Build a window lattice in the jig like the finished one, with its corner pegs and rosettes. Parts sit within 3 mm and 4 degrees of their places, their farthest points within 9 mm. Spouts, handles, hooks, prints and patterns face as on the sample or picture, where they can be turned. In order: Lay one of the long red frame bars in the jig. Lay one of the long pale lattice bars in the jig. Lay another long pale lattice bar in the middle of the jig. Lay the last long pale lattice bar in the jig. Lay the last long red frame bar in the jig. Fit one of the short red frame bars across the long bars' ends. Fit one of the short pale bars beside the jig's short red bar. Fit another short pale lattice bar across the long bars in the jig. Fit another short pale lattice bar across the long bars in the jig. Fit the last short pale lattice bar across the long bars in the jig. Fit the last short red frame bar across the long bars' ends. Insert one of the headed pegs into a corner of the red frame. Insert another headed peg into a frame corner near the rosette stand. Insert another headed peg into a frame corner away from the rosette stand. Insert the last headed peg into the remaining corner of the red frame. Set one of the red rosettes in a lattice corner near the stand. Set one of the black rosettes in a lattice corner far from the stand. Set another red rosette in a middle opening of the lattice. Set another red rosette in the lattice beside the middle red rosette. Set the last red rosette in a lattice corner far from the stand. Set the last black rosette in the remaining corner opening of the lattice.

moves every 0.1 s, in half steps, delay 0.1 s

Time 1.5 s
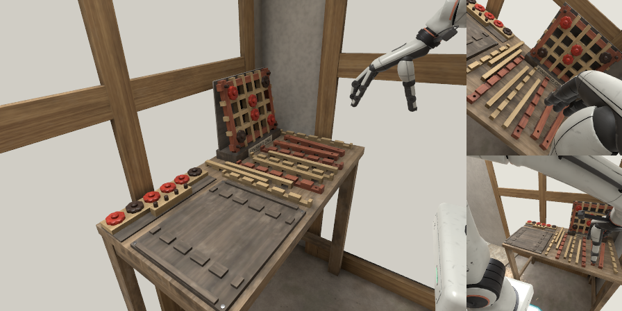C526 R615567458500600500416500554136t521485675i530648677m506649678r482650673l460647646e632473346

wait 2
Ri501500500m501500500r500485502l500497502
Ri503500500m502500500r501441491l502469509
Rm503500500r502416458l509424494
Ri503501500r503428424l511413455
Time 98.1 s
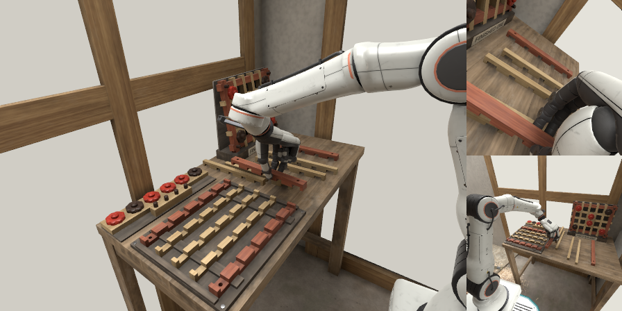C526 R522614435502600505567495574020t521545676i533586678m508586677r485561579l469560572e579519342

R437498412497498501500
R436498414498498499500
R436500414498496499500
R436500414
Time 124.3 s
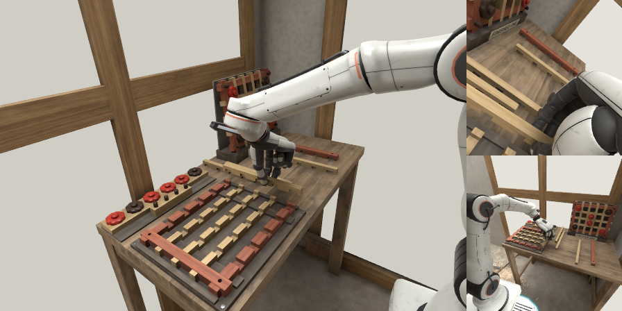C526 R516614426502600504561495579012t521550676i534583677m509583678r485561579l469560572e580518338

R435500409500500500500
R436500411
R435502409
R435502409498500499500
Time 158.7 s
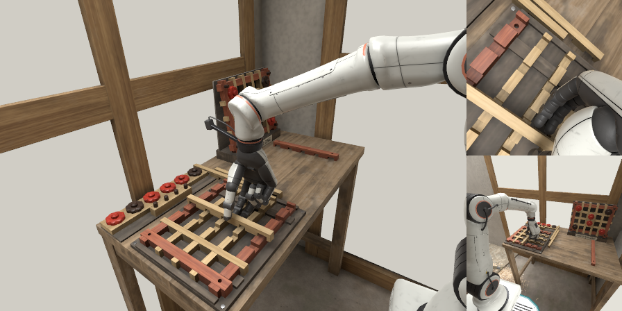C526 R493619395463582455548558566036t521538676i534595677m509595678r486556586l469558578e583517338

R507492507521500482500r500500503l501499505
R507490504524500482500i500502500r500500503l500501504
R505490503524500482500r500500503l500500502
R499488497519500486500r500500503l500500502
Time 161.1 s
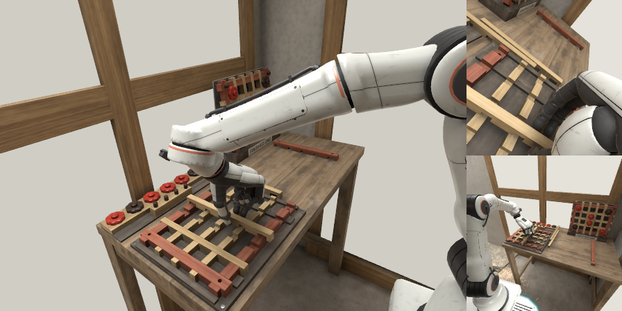C526 R493619392499600500561501579028t521542677i533591678m509591678r485557594l470555585e571521333

hold
Rt500504500i500497500m500497500
R502498501t500506500i500494500m500495500
Rt500506500m500495500
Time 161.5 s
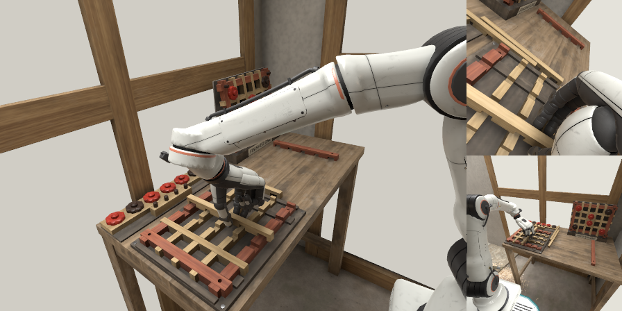C526 R493619392499600500561501579022t522545677i534589678m509588678r485557594l470555585e571521333

Rt500505500i500494500m500495500
Rt500505500i500494500m500495500
Rt500500499i500497500m500494500
Rt501512496i499494498m500495497r500500498l500500498
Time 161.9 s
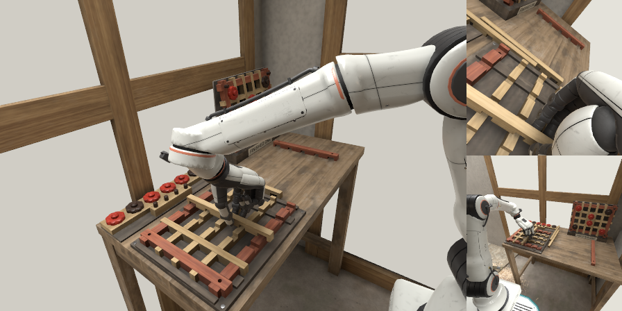C526 R493619392499600500561501579015t522547677i534584679m509584679r485557594l470555585e571521333

Rt502525491i498489496m499491495r500500496l501500496
Rt504536486i497485493m499487492r500500496l501501496
Rt503534487i497485494r500500496l501501496
Ri497484494m499485493r500501496l501501496
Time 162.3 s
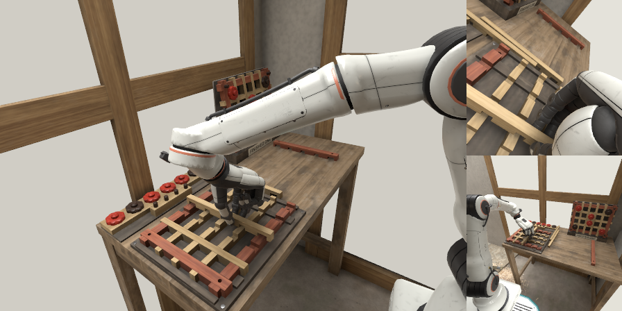C526 R493619392499600500561501579012t521550676i533583678m509583677r486557589l470556580e571521333

Rr500501496
Rr500501496l501501497
Rr500501496l500501497
R503496499
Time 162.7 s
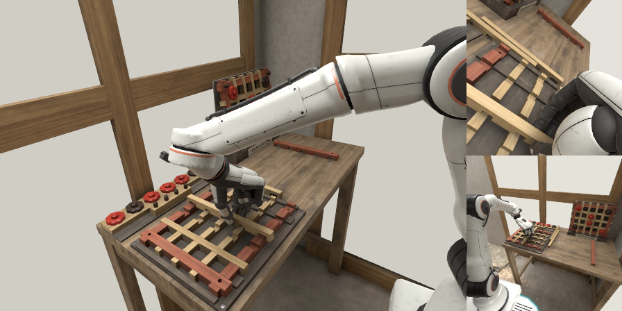C526 R493619392499600500561501579012t521550676i533583678m509583678r486558584l470558576e571521333

R499486497r500501496l500501497
R494478494501500498500
R483482482505500496500
R472496470508500495500r499502498l500501498
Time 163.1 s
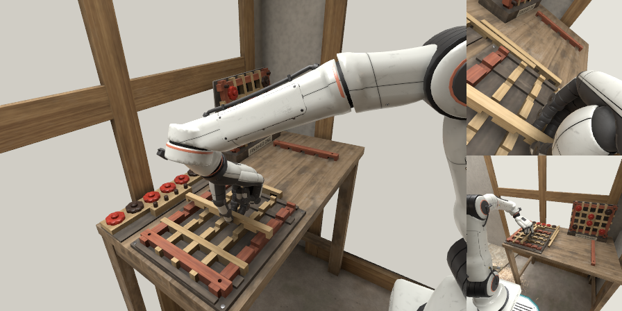C526 R490616389501600502561498579012t521550676i533583678m509583678r486559581l469559573e569521333

R472506470508500495500
R476508478505500496500
R489506488
R498500496502500501500
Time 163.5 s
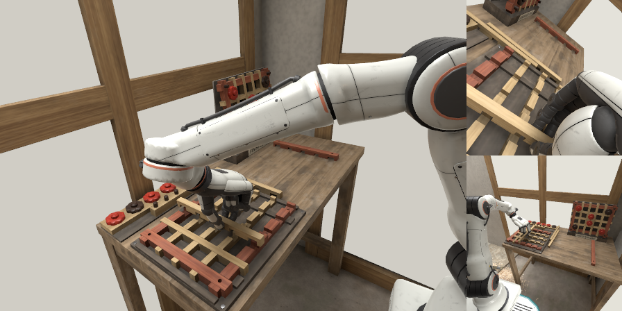C526 R486618385504600506561493579012t521550676i533583678m509583678r485560579l469560572e563524331

hold
hold
R503502499503500499500
R501506498507500497500
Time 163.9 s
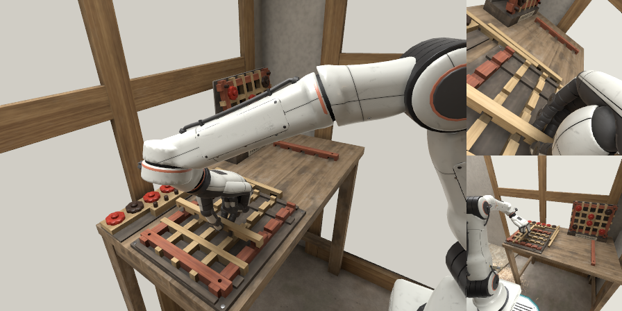C526 R486618385504600508561491579012t521550676i533583678m509583678r485560579l469560572e563524331

R501506498
R500504500501500498500
R503502499
R503504499
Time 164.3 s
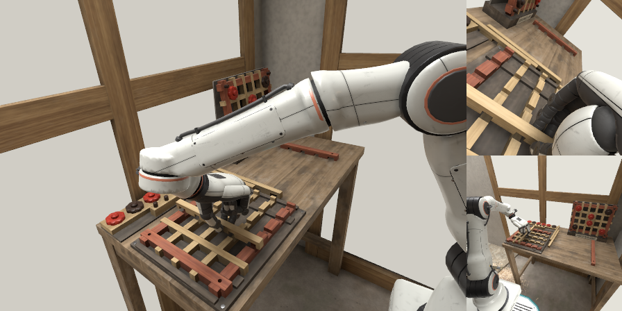C526 R486619385505599509561490578012t521550676i533583678m509583678r485560579l469560572e562524331

R503504499
R502506501
hold
hold
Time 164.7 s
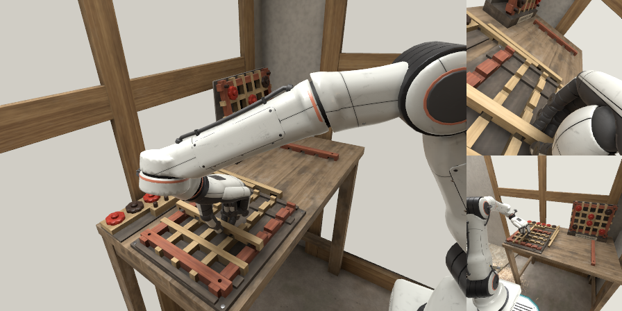C526 R486621385505599509561490578012t521550676i533583678m509583678r485560579l469560572e561525331

hold
hold
hold
R501502498505500496500
R499506497510502492500
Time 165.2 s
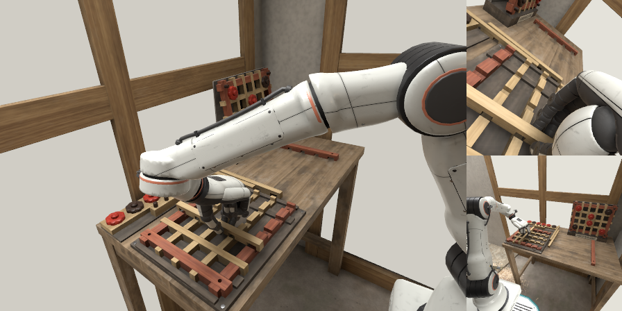C526 R486621385507599511561486578012t521550676i533583678m509584678r485560579l469560572e561525331

R499508497510502492500
R501508498508500495500
R499504497504500498500
R499500494
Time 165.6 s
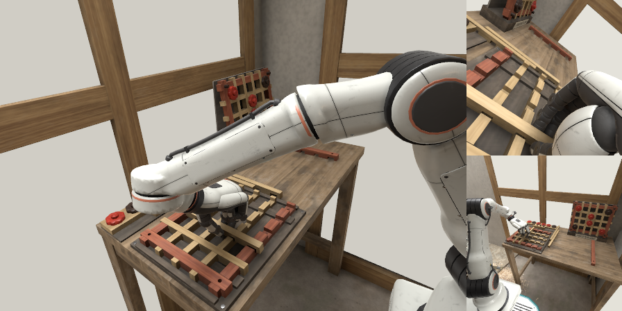C526 R485623385511598516561481577012t521550676i533583678m509584678r485560579l469560572e557527330

R499498494
R499500494t505531488i497483493r500501500
R499500497494500506500
R503500499487500509500
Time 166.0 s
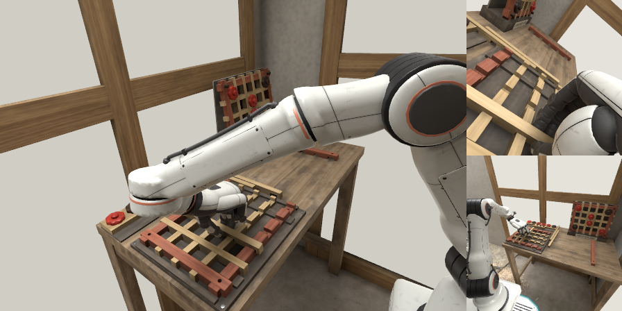C526 R485623384509599513561484577012t521551676i534584678m509584678r486561579l469560572e557527330

R505500503486500510500
R505502503488500511500
hold
hold
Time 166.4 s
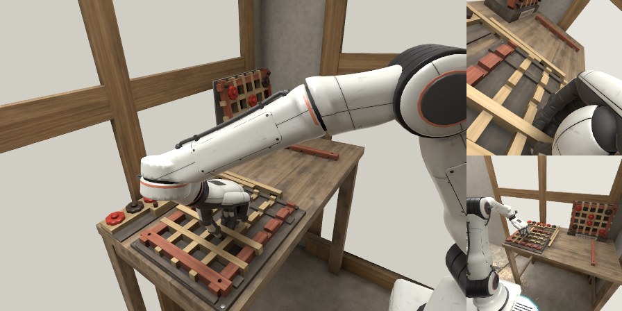C526 R485624385504600507562492578012t521551676i534584678m509584678r486561579l469560572e561525331

hold
Rt502516495i498491497m499492497
Rt501500500i500499500m500499500
Rt500499500i500501500m500501500
Rt500499500i500501500m500501500
Rt500498499i500502499m500502499
Rt500498500i500502500m500502500
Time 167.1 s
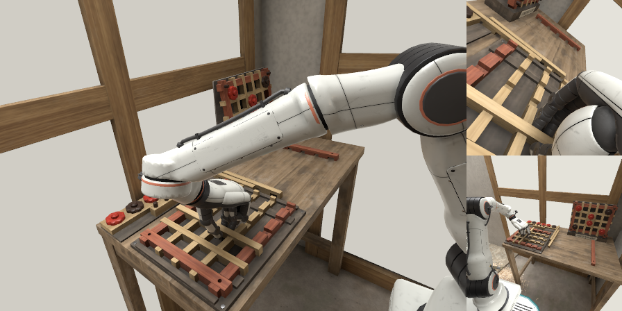C526 R485624384503600507562492578017t521548676i534586678m509587678r486561579l469560572e561525331

Rt500495500i500504499m500504499r500498505l501498505
Rm500504500l500498504
Ri500502500m500503500r500498510l501497508
Rm500501500r500498507l500499505
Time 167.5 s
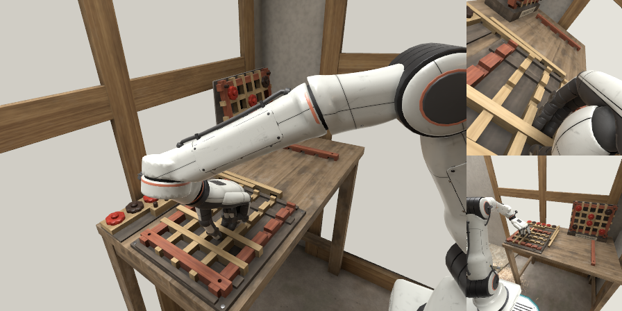C526 R485624384503600507562492578025t521544676i534590677m509591678r486559584l469558576e561525331

Rm500499500r500500505l500500505
Rr500500503l501500502
Rr500500503l501500502
Rl501500502
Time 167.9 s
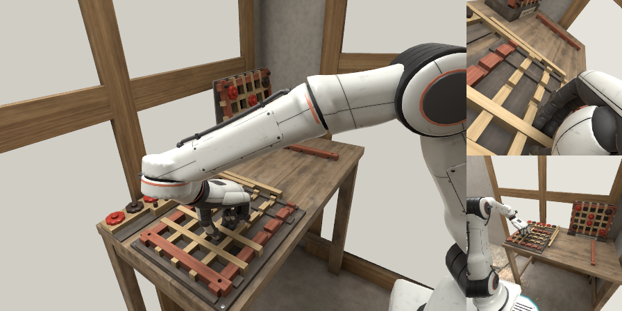C526 R485624384503600507562492578025t521544676i534590678m509590678r486558591l469557582e561525331

R502488501r500499502l500500502
R503472499498500499500l500499502
R497466501496500502500
R485474505491498506500l501499501
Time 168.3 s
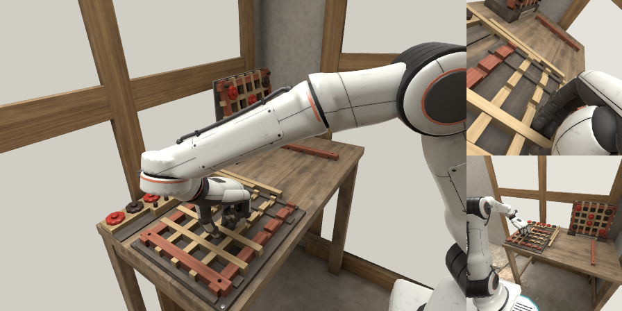C526 R484619384503600506562494578025t521544676i534590678m509590678r486557594l469556584e562524331

R477488507487498509500
R471496508486500510500
R472504506486500510500
R479508503490500508500
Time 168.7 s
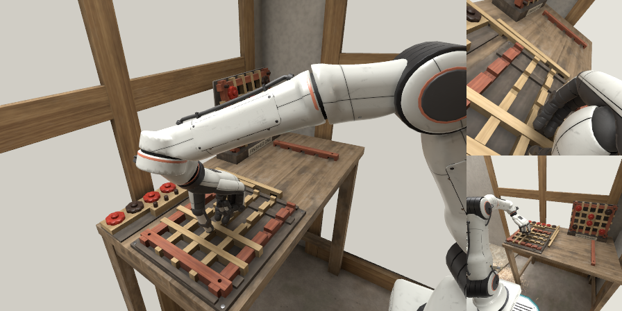C526 R478618385496600496562505579025t521544676i534590678m509590678r486557594l470555585e561525334

R487512501494500506500
R496516500
R500520500
R501524498
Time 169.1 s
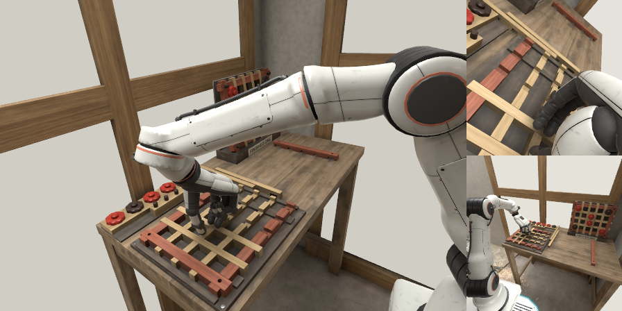C526 R476620386494600494562509578024t521544676i533589677m509590678r486557594l470555585e560526334

R502526497
R500526496
Ri501504502
Ri502504502
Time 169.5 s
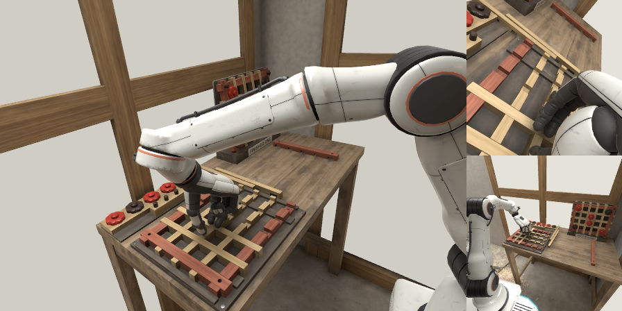C526 R476621386494600495562507578023t521544676i533587677m509588677r486557594l470555585e559526334

Ri502505503m501503502
R500514496
R500494496i502506502
R509478508t500499500i502507501m500503501
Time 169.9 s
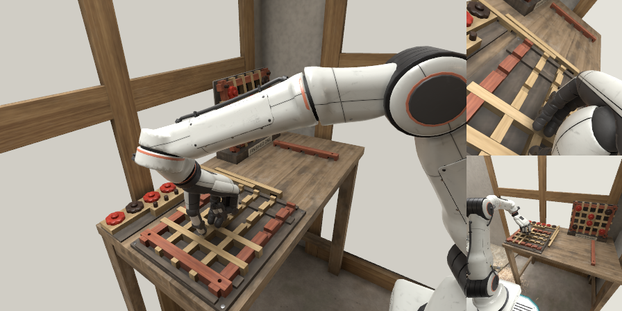C526 R476620385494600495562508578025t521544676i534589679m510591679r486557594l470555585e560526334

R524464532m500501500
R540464556500500500500i499499499m499499499
R551480573503502499500i499497499
R556496579504502498500
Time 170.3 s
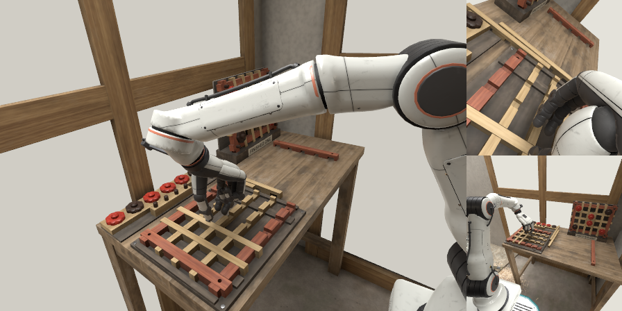C526 R483614396495600494562508578027t521543676i534592678m509591678r486557594l470555585e565524337

R559498583i499498500
R560498584504502498500
R559498583507502497500
R558500580
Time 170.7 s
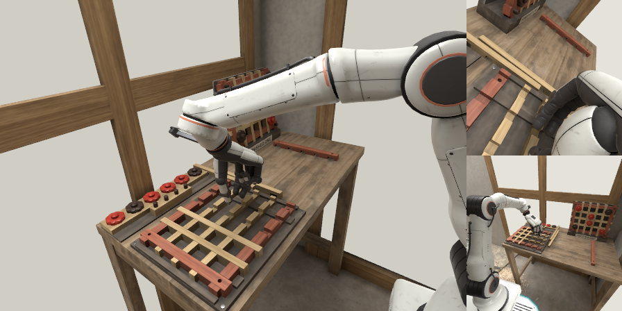C526 R498614417496600497563505578026t521543676i533590678m509590678r486557594l470555585e570522340

R558498580507502497500
R559498583
R557498582505502496500
R554502575505502496500
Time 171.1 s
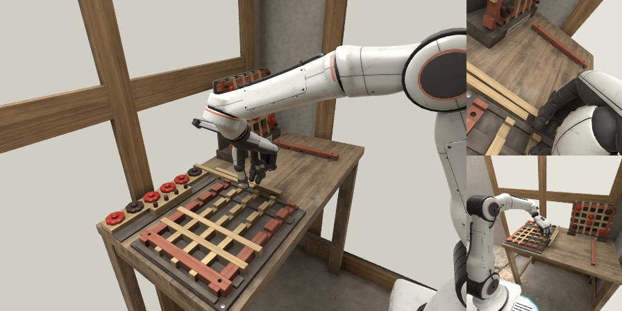C526 R511614435498600499564502577026t521543676i533590678m509590678r486557594l470555585e574522345

R548510566507502497500
R535522549
R517530525
R506524509
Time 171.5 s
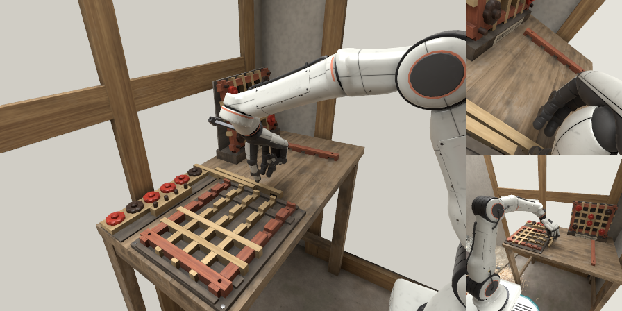C526 R517620444499600501564500577026t521543676i533590678m509590678r486557594l470555585e574523349

R503512499
hold
R501498498
hold
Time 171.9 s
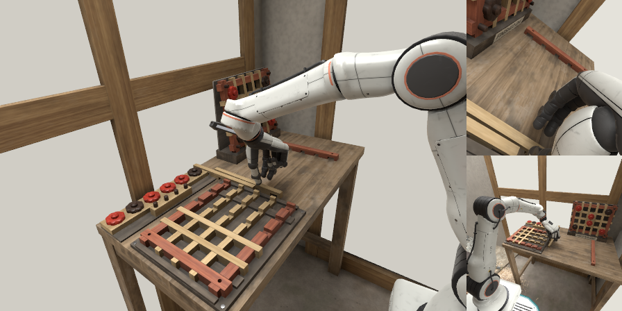C526 R517620444499600501564499577026t521543676i533590678m509590678r486557594l470555585e574523349

R498504499
R494518498498500499500
R496524502
R504518509
R514506516
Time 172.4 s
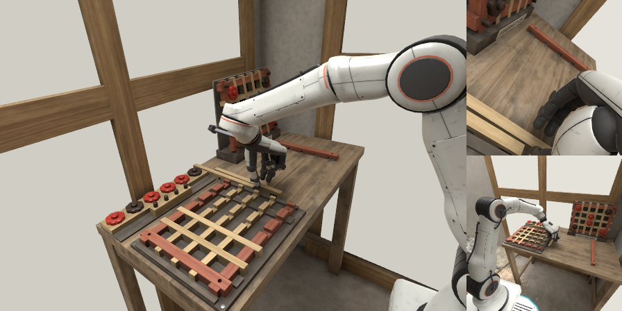C526 R517625445500600501564500577026t521543676i533590678m509590678r486557594l470555585e572524351

R519500519
R522500521
R523500524
R515492517
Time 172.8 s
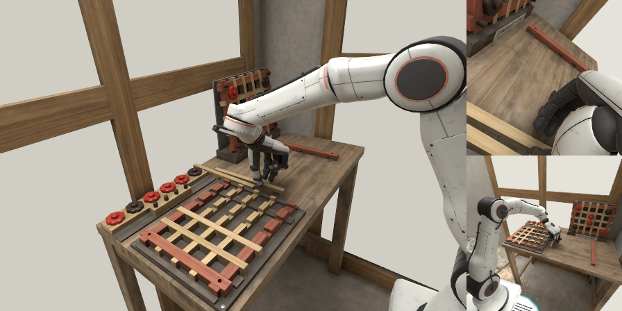C526 R521625449500600500564500577026t521543676i533590678m509590678r486557594l470555585e573525353

R502476504
R489472498500496500500
R480480506500490500500
R474492514500484500500
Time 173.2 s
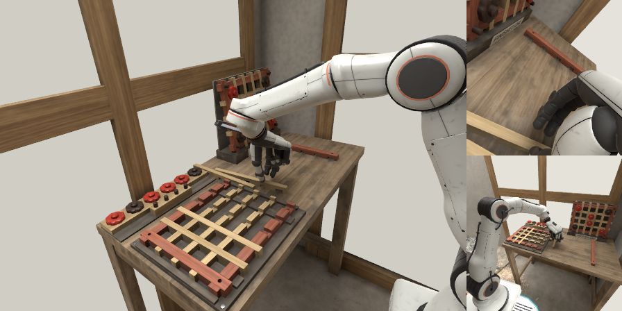C526 R520621450500600500562500578026t521543676i533590678m509590678r486557594l470555585e573524352

R471496515500482500500
R474498514500484500500
R478498512502486501500
R485496509502490501500
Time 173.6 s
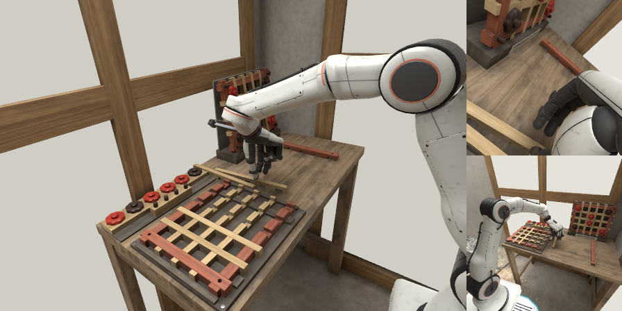C526 R513621454500600500552500585026t521543676i533590678m509590678r486557594l470555585e571526354

hold
R500498500
hold
hold
R502516497501504503500t500501500i500499500
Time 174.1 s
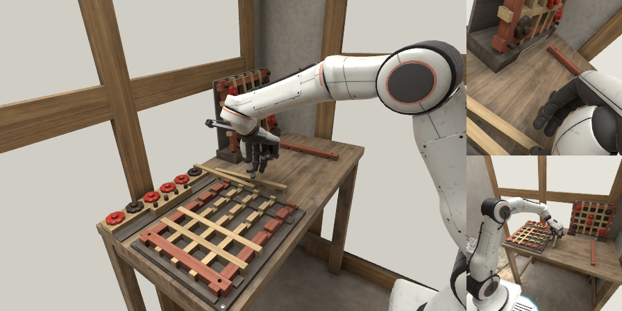C526 R512620455500600500550500587026t521543676i533590678m509590678r486557594l470555585e571526354

R503534495501506503500t501507499i500496499m500497499r500501498l500500498
R503538495499506502500t500501500i500499500m500499500r500501500l500501500
R502528497t501507498i500496499m500496499r500500498l500501498
R501514498500500500500t501509498i499495499m500495499r500500496l501501496
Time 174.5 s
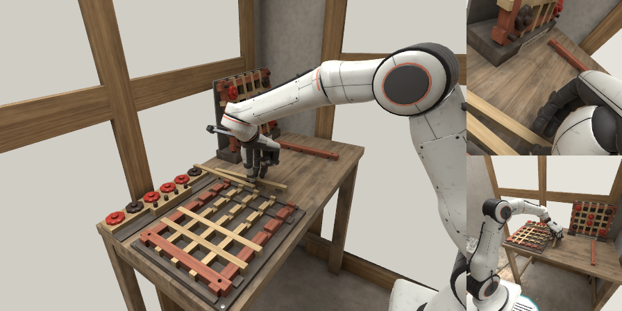C526 R512627454499600500553501585021t522546676i533588678m509589677r486558593l470556584e570527356

Rt500498501i500501501m500500501r500500501l500499501
Rt499495502i500503501l500499502
Rt500499500i500499500m500499500
Rt501516495i499491497m500491496r500500498l501501498
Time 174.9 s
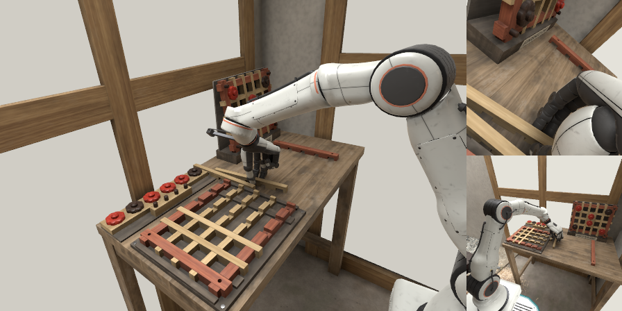C526 R512628454499600500553501585021t521546677i533588678m509588678r486557593l469555584e569527356

Rt503529490i498485495m500486494r500500496l501501496
Rt503530489i498485495m499486494r500500496
Rt503528490r500500496l501501496
Ri498485495m499486494r500500496l501501497
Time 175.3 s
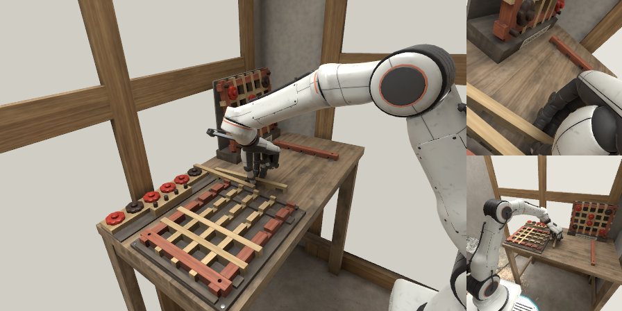C526 R512628454499600500553501585012t522551675i533584677m509585677r486557590l470556580e569527356

Rr500500496l501501497
Rr500501496l500501497
R503494499
R501478498r499501496l500501497
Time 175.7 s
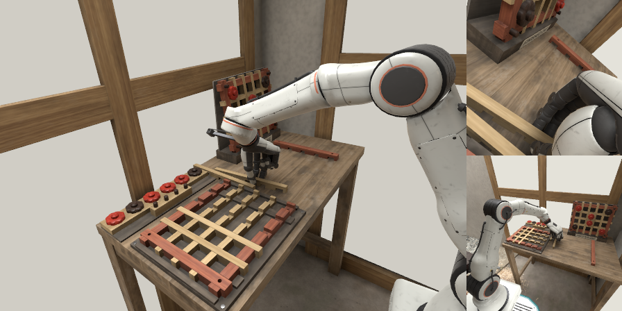C526 R512628454499600500553501585012t522551675i534584677m509585677r486558585l470558576e569527356

R501460498
R501454498r499501497l500501497
R500458500
R500474500t503527489r500502498
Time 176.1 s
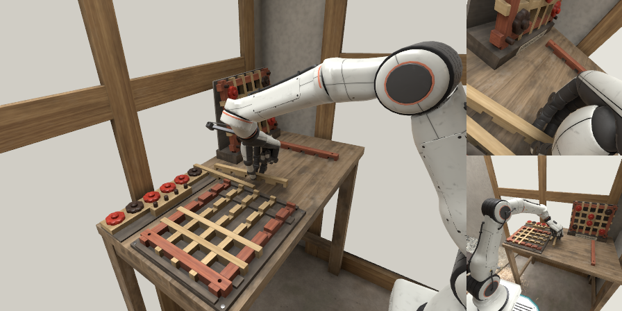C526 R512620454499600500553500585012t522551675i534584677m509585677r486559581l469559573e571526354

hold
hold
hold
R500480488
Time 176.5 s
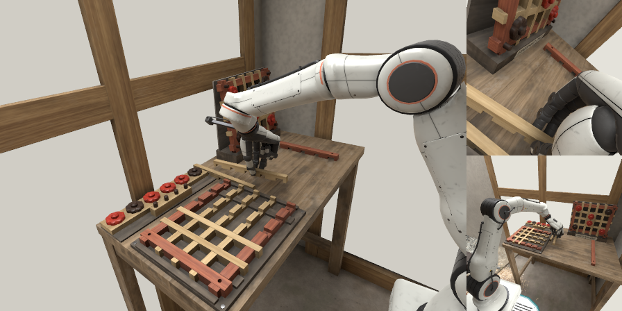C526 R512619454499600500553501585012t522551675i534584678m509585677r486560580l469559572e571526354

R496466476
R487472446503504499500
R478492419504506498500
R474500403505506496500
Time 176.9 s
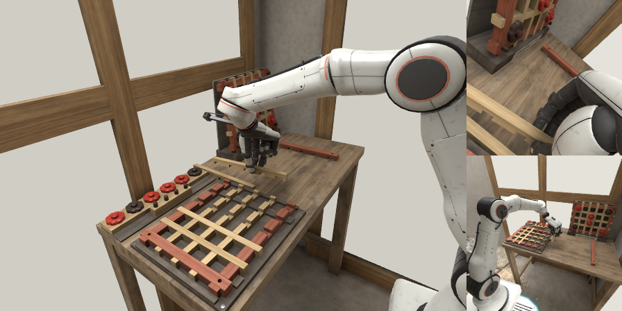C526 R510614446499600501554499584012t522551675i534584678m509585677r486560580l469559572e573523348

R473498397504506498500
R473498397502506497500
R473500397502506497500
R471500396502506497500
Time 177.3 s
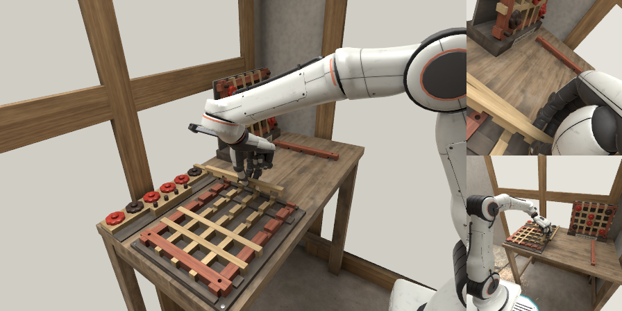C526 R503614424502600505558495581012t522551675i534584678m509585677r486560580l469559572e573521340

R473500397502506497500
R474502403
R478504415499504497500
R488514445
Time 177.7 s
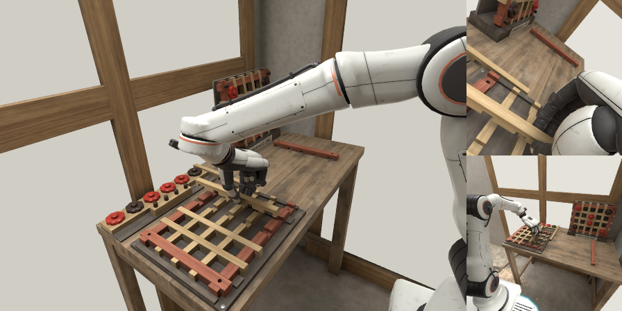C526 R496614401504600509561491579012t522551675i534584678m509585677r486560580l469559572e570521334

R494526472498502499500
R499520490
hold
hold
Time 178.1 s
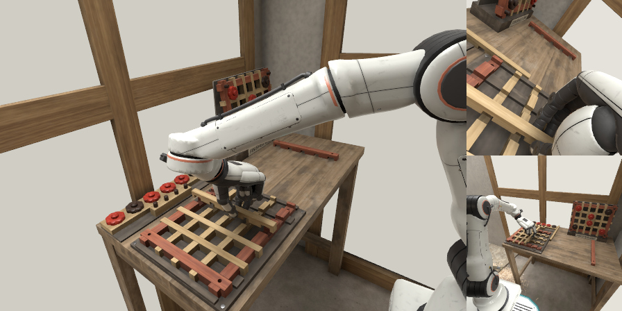C526 R495618397505600508562491578012t522551675i534584678m509585677r486560580l469559572e568522334

hold
R500498500502500501500
R500498500504500500500
R500500500
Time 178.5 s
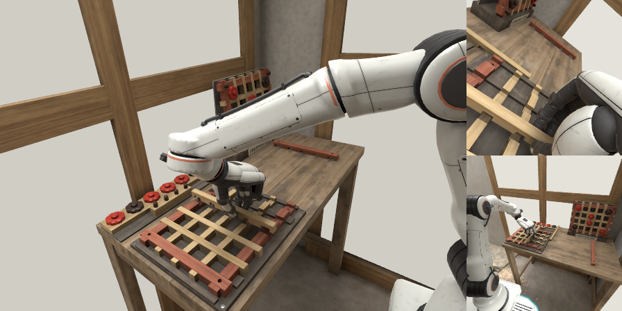C526 R495618397504599509562490578012t522551675i534584678m509585677r486560580l469559572e568522334

R502502501
R502504501
R503504499
R503504499
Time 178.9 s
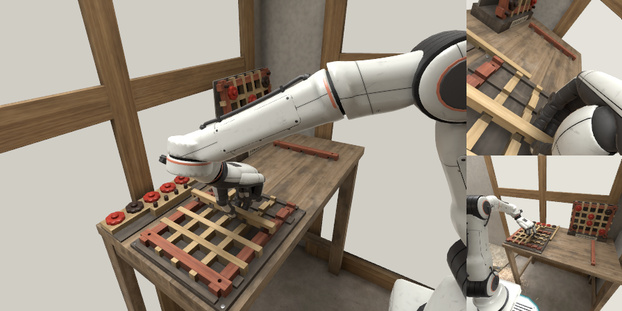C526 R495619397505599510562489578012t522551675i534584678m509585677r486560580l469559572e568522334

R503504499
R503504499
R502504501
hold
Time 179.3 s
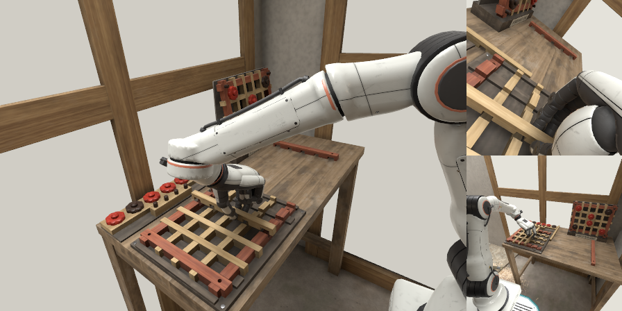C526 R495621397505599510562489578012t522551675i534584678m509585677r486560580l469559572e567522334

hold
hold
R501502498507498497500
R499508497512498493500
